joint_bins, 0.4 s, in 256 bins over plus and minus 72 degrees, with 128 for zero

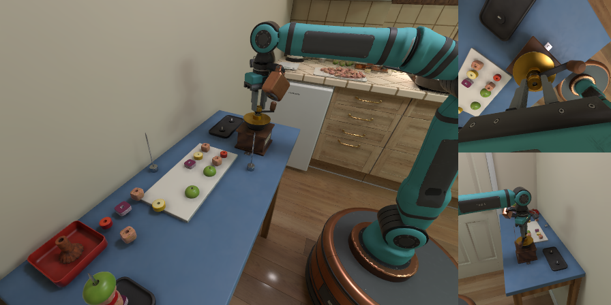R joints 0 4 86 0 90 -139, 700 0 170, -1 0 -100, -65 -76 0, 27. Camera 572 711 475, 25 -77 -59, -94 -33 3

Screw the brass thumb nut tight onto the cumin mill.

128 128 128 127 128 213 39
